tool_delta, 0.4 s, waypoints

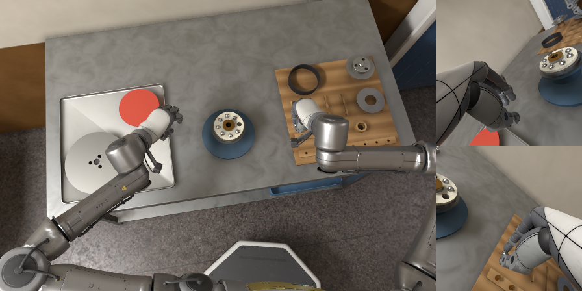R 226 1021 388, 0 100 0, -23 0 97, 2, tips 16 36 135, 17 61 136, 7 48 70, -11 46 62. L -155 1025 385, 18 94 29, -49 34 -80, 22, tips 15 -32 134, 25 -70 136, 6 -69 136, -11 -70 131. Base. Camera 1138, -1 95 30, 100 2 0

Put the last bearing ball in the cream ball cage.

R597530491500500499498t500507498i502492498m500500500r500500500 L500500500500500500500t500500500i500501500m500500500r500500500 B500500500
